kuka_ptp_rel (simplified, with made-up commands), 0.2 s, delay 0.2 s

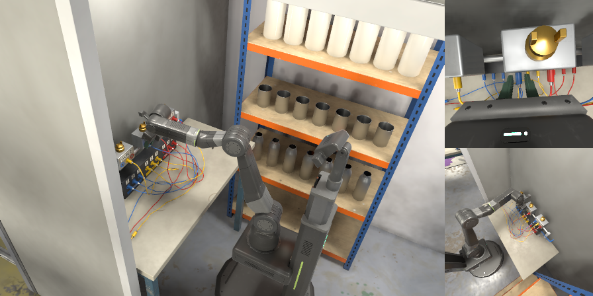R joints -10 31 54 -4 74 11, 689 33 1022, 38 0 -93, 0 -100 0, 24. Torso joints 265. Base. Camera -249 1150 2256, 33 -68 -66, -88 -47 4

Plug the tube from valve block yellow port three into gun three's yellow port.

PTP_REL {A1 0.01, A2 0.05, A3 -0.05, A4 0.01, A5 0.01, A6 -0.01}
GRIP(24.4)
